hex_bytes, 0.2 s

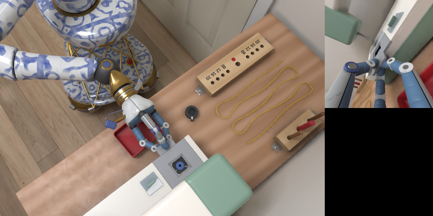R 7 674 123, 62 8 -78, -4 100 7, 0, tips 0 -7 145, 6 7 144, -4 7 146. Base. Camera 747, 0 95 31, 100 0 0

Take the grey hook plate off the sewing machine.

7F97CA7FC800800800A3480080680C7FC7F37FF800800800800800800
